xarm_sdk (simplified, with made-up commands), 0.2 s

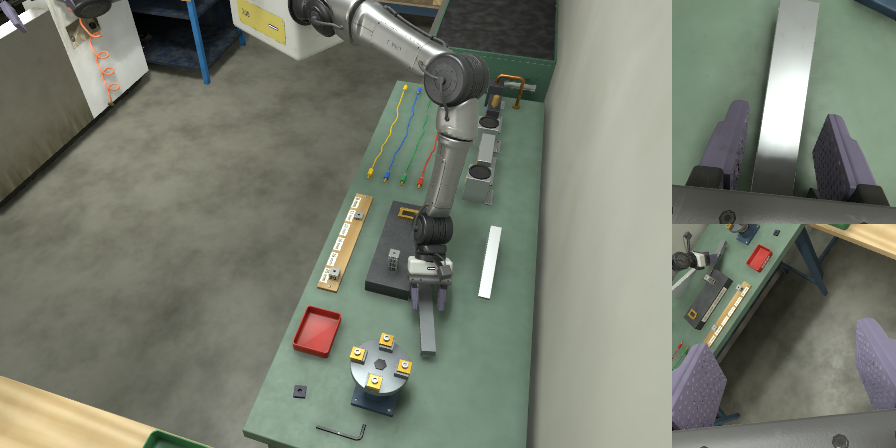R 593 -12 600, 5 79 -61, 94 -25 -25, 94. L 233 756 59, 46 43 -78, 69 -73 0, 48. Base. Camera 849 1121 1026, -47 -51 -72, -73 68 -1
right.set_servo_cartesian([592.6, -12.2, 600.0, -157.8, -48.8, 58.3])
right.set_gripper_position(850)
left.set_servo_cartesian([232.7, 755.7, 58.9, -179.9, -38.8, 43.2])
left.set_gripper_position(438)
base.move(0.0, 0.0, 0.0)

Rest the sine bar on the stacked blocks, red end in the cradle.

right.set_servo_cartesian([592.6, -12.2, 600.1, -157.8, -48.8, 58.3])
left.set_servo_cartesian([233.0, 755.8, 36.8, -179.8, -38.9, 43.1])
base.move(0.0, -0.2, 0.0)
